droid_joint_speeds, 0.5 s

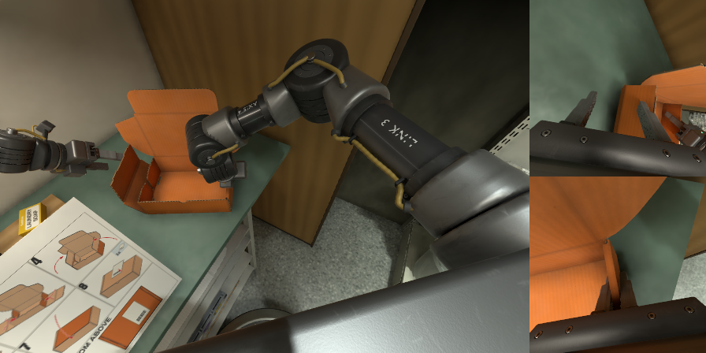R joints 91 -7 -119 86 -70 -26 16, 575 -17 813, 49 -11 -86, -20 -98 1, 9. L joints 95 53 -116 91 -27 11 -50, 639 304 893, 41 -51 -75, -17 -86 49, 68. Torso joints 701. Base. Camera 122 -17 1389, 59 -14 -80, -23 -97 0

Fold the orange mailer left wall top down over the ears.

[0.00, 0.00, 0.00, 0.00, 0.00, 0.00, 0.00, 1.00, -0.24, -0.08, 0.11, 0.05, 0.21, -0.06, 0.12, 0.46, -0.002, 0.000, 0.000, 0.000]
